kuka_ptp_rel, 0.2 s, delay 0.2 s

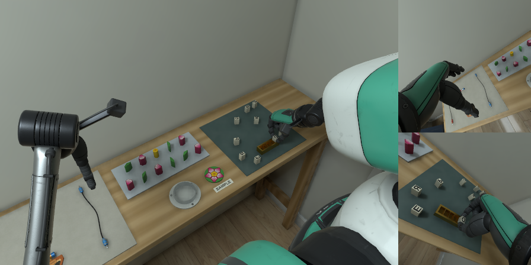R joints -5 29 1 121 19 -71 17, 446 -287 36, 5 -1 -100, 100 -4 5, 5, tips 16 33 124, 16 61 125, 7 45 63, -10 43 56, -22 41 51. L joints 44 54 -15 118 54 -98 31, 482 290 289, 0 0 -100, -100 0 0, 96, tips 15 12 123, 21 -106 124, 4 -106 125, -12 -107 122, -28 -104 102. Torso joints 329. Base. Camera 20 293 763, 59 -38 -71, -57 -82 -4

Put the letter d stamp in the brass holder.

R: PTP_REL {A1 0.79, A2 0.46, A3 0.20, A4 0.87, A5 0.60, A6 -1.64, A7 -0.07}
R: GRIP(10.5)
R: SET_thumb({thumb_x -0.2, thumb_y -4.6, thumb_z 0.1})
R: SET_index({index_x 0.0, index_y 3.8, index_z 0.1})
R: SET_middle({middle_x 0.0, middle_y 0.0, middle_z 1.0})
R: SET_ring({ring_x 0.1, ring_y -0.6, ring_z 1.1})
L: PTP_REL {A1 0.03, A2 -0.03, A3 -0.04, A4 -0.05, A5 -0.03, A6 0.00, A7 -0.02}
